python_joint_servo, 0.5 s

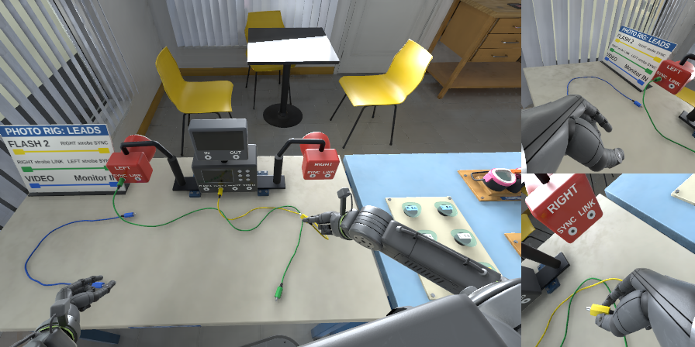R joints -19 53 -14 126 29 -52 134, 401 -231 100, 43 74 -51, 35 -66 -67, 2, tips 13 30 104, 13 52 105, 6 38 53, -9 36 47, -18 35 43. L joints -43 61 -6 136 -17 -48 148, 360 281 129, 56 -53 -63, -56 -81 17, 15, tips 12 -20 104, 12 -59 105, 6 -37 63, -8 -34 56, -18 -33 50. Torso joints 880. Base. Head -15 50. Camera 125 -20 685, 62 -17 -77, -26 -97 0
right.servo_j([-0.329, 0.926, -0.248, 2.198, 0.499, -0.902, 2.333])
right.gripper.move(0.002)
right.move_thumb(0.013, 0.030, 0.104)
right.move_index(0.013, 0.052, 0.105)
right.move_middle(0.006, 0.038, 0.053)
right.move_ring(-0.009, 0.036, 0.047)
right.move_little(-0.018, 0.035, 0.043)
left.servo_j([-0.747, 1.059, -0.112, 2.372, -0.298, -0.836, 2.575])
left.gripper.move(0.015)
left.move_thumb(0.012, -0.020, 0.104)
left.move_index(0.012, -0.059, 0.105)
left.move_middle(0.006, -0.037, 0.063)
left.move_ring(-0.008, -0.034, 0.056)
left.move_little(-0.018, -0.033, 0.050)
torso.move(0.880)
base.move(0.000, 0.000, 0.000)
head.move(-0.261, 0.874)

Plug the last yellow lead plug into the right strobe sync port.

right.servo_j([-0.191, 0.712, -0.115, 2.100, 0.519, -1.191, 2.720])
right.gripper.move(0.000)
right.move_thumb(0.015, 0.048, 0.097)
right.move_index(0.016, 0.034, 0.098)
right.move_middle(0.006, 0.037, 0.053)
right.move_ring(-0.009, 0.035, 0.047)
left.servo_j([-0.746, 1.057, -0.113, 2.370, -0.299, -0.835, 2.574])
left.gripper.move(0.016)
left.move_middle(0.005, -0.037, 0.063)
head.move(-0.261, 0.872)
